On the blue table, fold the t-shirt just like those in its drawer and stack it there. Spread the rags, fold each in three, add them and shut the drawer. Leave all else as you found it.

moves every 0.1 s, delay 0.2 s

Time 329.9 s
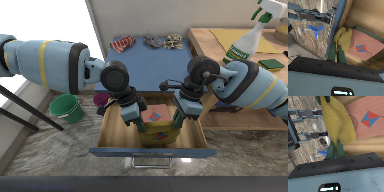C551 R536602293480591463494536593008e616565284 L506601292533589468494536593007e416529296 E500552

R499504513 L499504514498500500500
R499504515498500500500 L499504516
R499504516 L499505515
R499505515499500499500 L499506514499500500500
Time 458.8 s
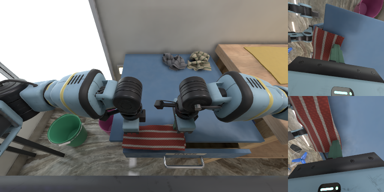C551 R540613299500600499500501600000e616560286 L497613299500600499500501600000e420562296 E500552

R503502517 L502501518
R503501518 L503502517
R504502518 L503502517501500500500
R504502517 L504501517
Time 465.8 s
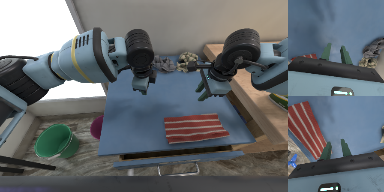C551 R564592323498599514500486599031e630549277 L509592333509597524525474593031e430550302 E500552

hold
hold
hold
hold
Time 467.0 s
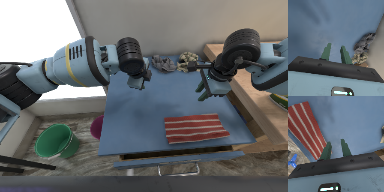C551 R564592322498599514500486599031e630549276 L507594346520587546530450581031e422554298 E500552

L502506523510505497500
L504507522508504497500
L506508521506503497500
L509508521506504497500
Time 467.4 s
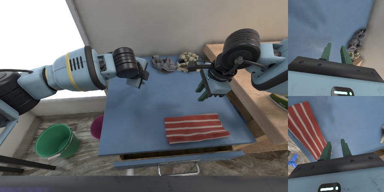C551 R564592322498599514500486599031e630549276 L508596355527579555533438571031e420557297 E500552

L511508521506504497500e508505501
L512508521506504497497e511505502
L515508521506504497500e513507502
L517510521506503497500e516509501
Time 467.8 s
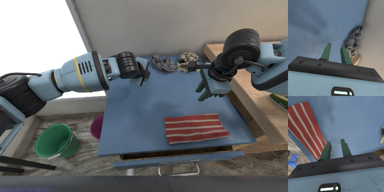C551 R564592322498599514500486599031e630549276 L512600364534572560534431564031e423560297 E500552

L519510520507504497500
L519509519507504497500
L516508515505503498500
L512505510503501498500
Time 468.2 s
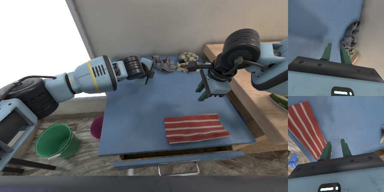C551 R564592322498599514500486599031e630549276 L519604373540565564534424555028e430563298 E500552

L506502505
hold
L500500500
hold
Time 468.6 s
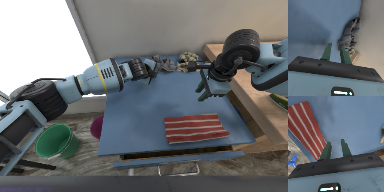C551 R564592322498599514500486599031e630549276 L523606377543562566533421552028e435566298 E500552

L501500500500501500500
L501501502500503500500
L502501505500504501497
L503502507499506501500
L504501508499508501500
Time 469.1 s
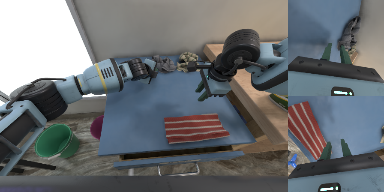C551 R564592322498599514500486599031e630549276 L523606377545562565535421551027e436565299 E500552

L503502509499509501500
L503502509499509500500
L503502509499509500500
L503501509500508501497
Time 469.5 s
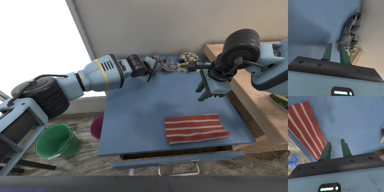C551 R564592322498599514500486599031e630549276 L525607380550563559541423548025e438563299 E500552

L503501507500506500500
L502501505500505500500
Le504497501
hold
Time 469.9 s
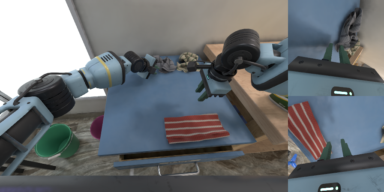C551 R564592322498599514500486599031e630549276 L526608384557564552547423543022e443563300 E500552

hold
hold
hold
hold
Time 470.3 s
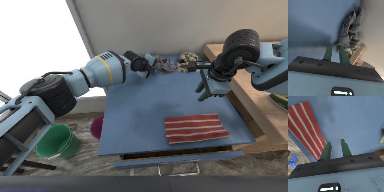C551 R564592322498599514500486599031e630549276 L526608385557564551548423542022e444562300 E500552

L500501500
L501503500
L501504500
L501504501
L500503501
L500500500
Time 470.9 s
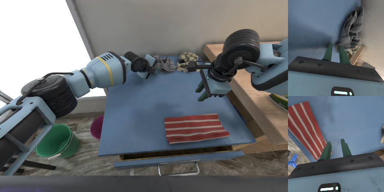C551 R564592322498599514500486599031e630549276 L527609385557564551548423542022e444563300 E500552

hold
hold
hold
hold
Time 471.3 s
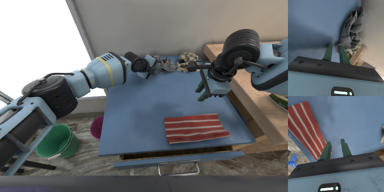C551 R564592323498599514500486599031e630549276 L527609385557564551548423542022e444563300 E500552

hold
L501500501
L502500503
L504500504
L505500504
L506500505
L505500505
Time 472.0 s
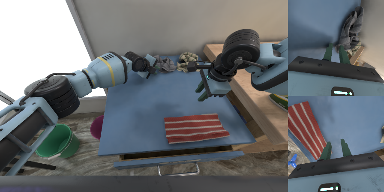C551 R564592323498599514500486599031e630549276 L528609386557564551548423543022e448563300 E500552

L506500505
L505500506
L504500504499500500500
L502500503
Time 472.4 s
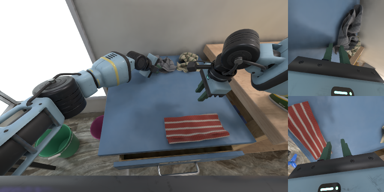C551 R564592322498599514500486599031e630549276 L530609388557564551548423542022e453563299 E500552

L502500501
hold
hold
L499501499500500500493
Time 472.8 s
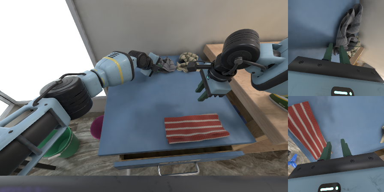C551 R564592323498599514500486599031e630549276 L531609389557565550548424543022e456563299 E500552

L499502499500500500490
L500503499
L501502500500500500494
L501503500500500500494
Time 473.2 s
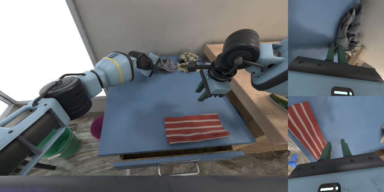C551 R564592322498599514500486599031e630549276 L531610389557564550548424543012e455563299 E500552

L500504500500499500495
hold
hold
hold
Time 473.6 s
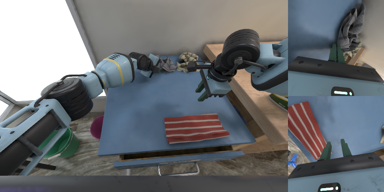C551 R564592322498599514500486599031e630549276 L531611389557564551548424544001e456564299 E500552

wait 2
L496496495499499501500
L491492490498496501500
L484488484496494501500
L481487479494493501500
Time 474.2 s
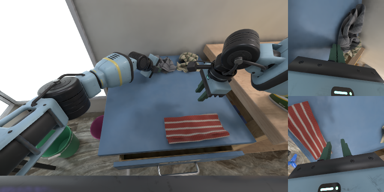C551 R564592322498599514500486599031e630549276 L530610387556565551547424545001e454563299 E500552

L479488477493492501500
L480490475492492501500e469485501
L480490474492492501500
L480491474491492501500
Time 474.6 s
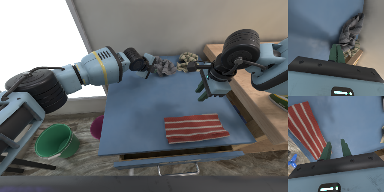C551 R564592322498599514500486599031e630549276 L521604377548571552542430558001e435556301 E500552

L479492473491492500500
L479492473491492500500
L478493474491492500500
L478494475491492500500
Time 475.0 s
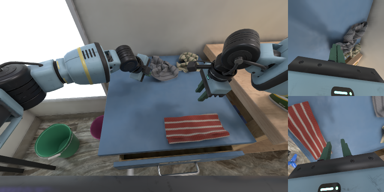C551 R564592322498599514500486599031e630549276 L512601366542577548534437570001e424553299 E500552

L477496477491492500500
L476497479491492500500e479493493
L474499481492493499500e478494492
L473500481493494499500
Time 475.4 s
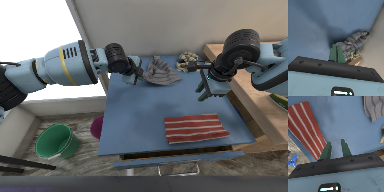C551 R564592322498599514500486599031e630549276 L502599356536583543525447581001e414550296 E500552

L472500482493494499500
L472499482493493499500
L472500483493493499500
L471500484493494499500
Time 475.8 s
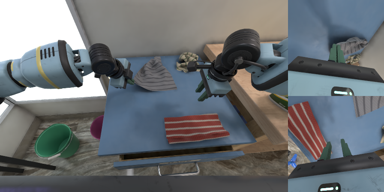C551 R564592322498599514500486599031e630549276 L490598348534586539515455588001e403549291 E500552

L470500484493494499500
L470500485493494499500
L476500489494495500500e484495488
L483500493496497500500e490495492
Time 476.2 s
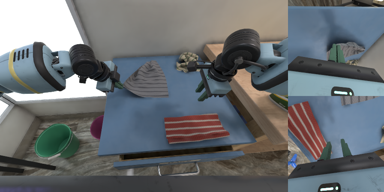C551 R564592322498599514500486599031e630549276 L479598342532588534507462592001e395549286 E500552

L492500496
hold
hold
hold
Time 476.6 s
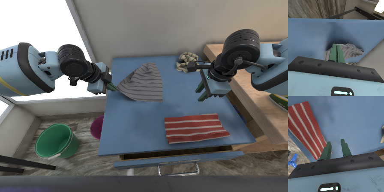C551 R564592322498599514500486599031e630549276 L473599339531590531504466594001e390548282 E500552

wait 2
R489500504499500500500
R478501508498501500500
R467502511497501499500
R462504513497501499503
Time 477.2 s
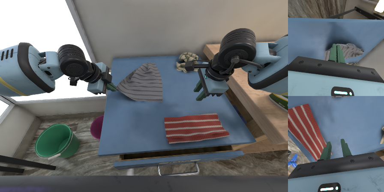C551 R561592324498599513500487599031e629549278 L473599339531590531504466594001e390548282 E500552

R460506513497501500500
R463507513497501500500
R467508511497501500500
R471509510497501500500
